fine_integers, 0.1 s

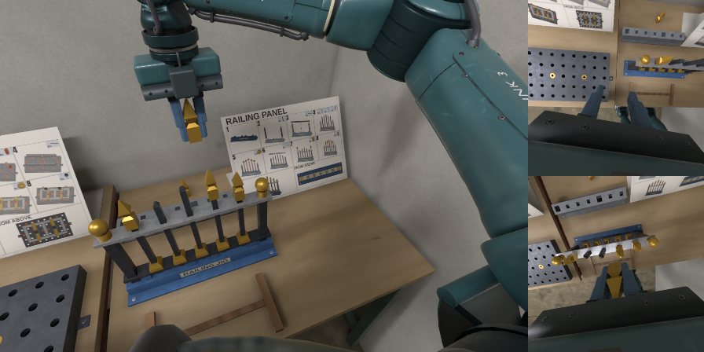R 489 -45 408, 0 -1 -100, 4 -100 1, 20. L 386 268 396, 34 -6 -94, -17 -99 0, 43. Base. Head -21 42. Camera 108 -29 631, 69 -26 -67, -35 -94 0
48853,-4483,40836,31347,566,3,2013,38565,26798,39565,30545,-2604,5421,4270,0,0,0,-3615,7337

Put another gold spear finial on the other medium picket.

46902,548,40428,31399,399,32,1,38559,26791,39574,30539,-2606,5427,4270,1,-4,-1,-3610,7337
